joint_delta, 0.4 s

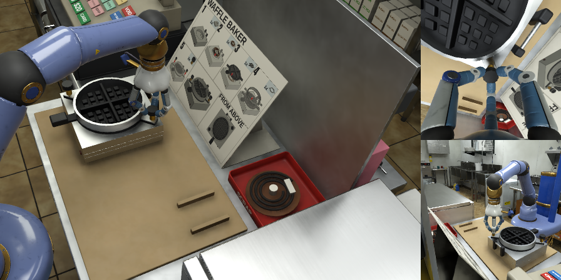R joints -18 34 4 70 -2 77 27, 566 190 125, -1 0 -100, 100 -8 -1, 22, tips 0 -20 145, 16 10 145, -16 10 145. Torso joints 480. Base. Camera 256 -578 938, 37 56 -74, 88 -46 8

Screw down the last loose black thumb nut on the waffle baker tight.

R432500390496558505999507t500534476i460476461m538476463 B500500500
